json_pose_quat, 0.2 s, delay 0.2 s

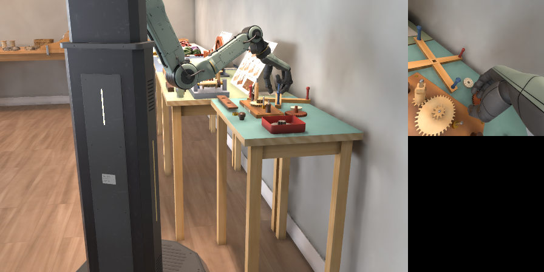R 496 -446 898, 1 1 -100, 44 -90 0, 27, tips 19 34 148, 31 81 149, 8 80 149, -13 49 79. Base. Camera -1243 -601 1216, 92 25 -29, 26 -97 -1
{"arm": {"position": [0.496, -0.446, 0.898], "rotation": [0.004, -0.974, -0.227, -0.008], "gripper": 0.027, "thumb": [0.019, 0.034, 0.148], "index": [0.031, 0.081, 0.149], "middle": [0.008, 0.080, 0.149], "ring": [-0.013, 0.049, 0.079]}, "base": [0.000, 0.000, 0.000]}

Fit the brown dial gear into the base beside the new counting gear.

{"arm": {"position": [0.464, -0.518, 0.889], "rotation": [0.000, -0.977, -0.213, -0.001], "gripper": 0.030, "thumb": [0.019, 0.032, 0.149], "index": [0.031, 0.081, 0.150], "middle": [0.008, 0.080, 0.150], "ring": [-0.013, 0.048, 0.079]}}
